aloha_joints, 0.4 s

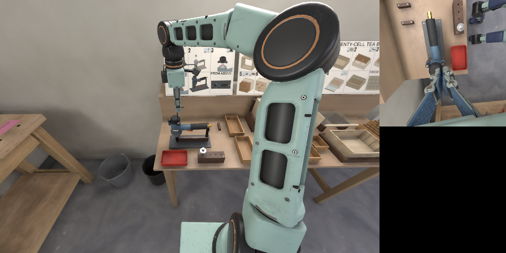R joints 13 30 53 81 -24 82 -60, 500 198 1106, -1 -1 -100, -98 -18 1, 3. Torso joints 332. Base. Camera 2 136 1472, 72 1 -70, 2 -100 0
[0.224, 0.517, 0.929, 1.415, -0.415, 1.424, -1.049, 0.02, 0.332, 0.000, 0.000, 0.000]

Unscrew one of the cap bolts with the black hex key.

[0.308, 0.620, 1.135, 1.404, -0.562, 1.474, -1.904, 0.00, 0.333, 0.000, 0.000, 0.000]
